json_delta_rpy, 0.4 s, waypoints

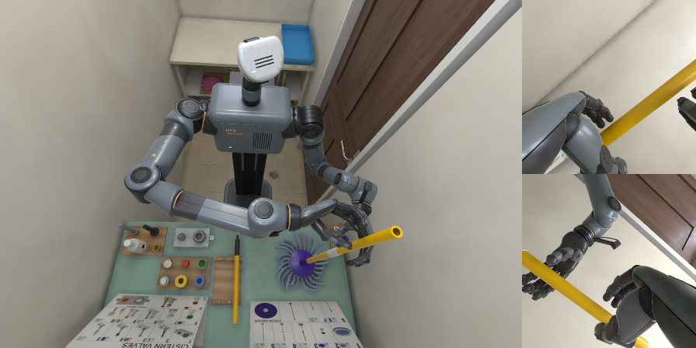R 510 258 1522, 61 79 0, -79 61 0, 36, tips 17 21 124, 26 73 125, 6 73 125, -15 73 121. L 528 290 1401, 57 -82 0, -82 -57 -2, 60, tips 17 -8 123, 27 -84 125, 6 -85 124, -16 -85 121. Base. Camera 616 6 2051, -44 5 -90, -1 100 6

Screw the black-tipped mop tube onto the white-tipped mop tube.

{"right": {"position": {"x": -0.1, "y": -0.6, "z": 29.1}, "thumb": {"thumb_x": 0.1, "thumb_y": 0.0, "thumb_z": 0.1}, "index": {"index_x": 0.1, "index_y": -0.1, "index_z": 0.0}, "middle": {"middle_x": 0.0, "middle_y": 0.7, "middle_z": -0.1}, "ring": {"ring_x": -0.1, "ring_y": 0.0, "ring_z": 0.0}}, "left": {"position": {"x": -0.1, "y": -0.6, "z": 28.2}, "thumb": {"thumb_x": 0.1, "thumb_y": -0.1, "thumb_z": 0.0}, "index": {"index_x": -0.2, "index_y": -0.2, "index_z": 0.0}, "middle": {"middle_x": 0.0, "middle_y": 0.2, "middle_z": 0.0}, "ring": {"ring_x": 0.2, "ring_y": -0.2, "ring_z": 0.0}}}
